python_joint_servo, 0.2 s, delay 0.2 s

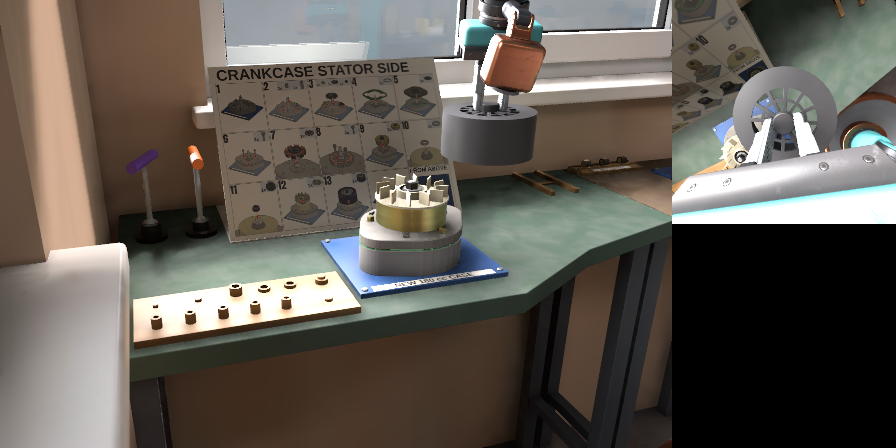R joints 29 -8 106 -10 75 -127, 514 -294 225, 3 -21 -98, -98 -18 1, 28. Base. Camera 610 691 396, 14 -92 -36, -99 -15 -1
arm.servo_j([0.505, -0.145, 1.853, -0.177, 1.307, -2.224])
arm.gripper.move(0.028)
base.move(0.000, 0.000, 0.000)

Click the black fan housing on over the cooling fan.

arm.servo_j([0.279, -0.066, 1.767, -0.189, 1.349, -2.008])
arm.gripper.move(0.000)
